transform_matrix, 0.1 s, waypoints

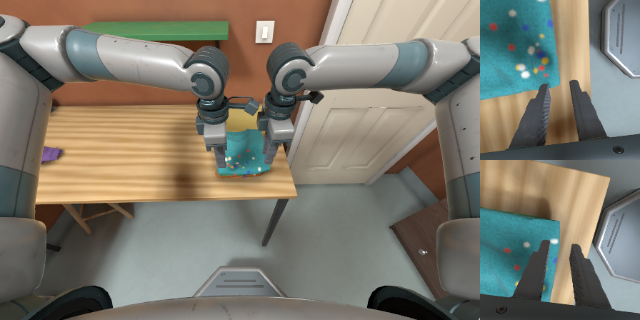R 475 -88 147, 9 1 -100, -99 -9 -9, 28. L 462 56 145, 8 0 -100, -99 -8 -8, 28. Base. Head 0 49. Camera 134 -2 519, 66 0 -75, 0 -100 0
right matrix: 0.087 -0.992 0.088 0.475 -0.996 -0.086 0.012 -0.088 -0.004 -0.089 -0.996 0.147; gripper: 0.028
left matrix: 0.083 -0.993 0.081 0.462 -0.997 -0.083 0.003 0.056 0.003 -0.081 -0.997 0.145; gripper: 0.028
base: 0.000 0.000 0.000
head: 0.000 0.850

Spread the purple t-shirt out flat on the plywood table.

right matrix: 0.086 -0.992 0.095 0.475 -0.996 -0.086 0.006 -0.086 0.002 -0.095 -0.995 0.147
left matrix: 0.083 -0.993 0.081 0.462 -0.997 -0.083 0.002 0.057 0.005 -0.081 -0.997 0.145
base: 0.000 0.048 -0.001
head: 0.005 0.850
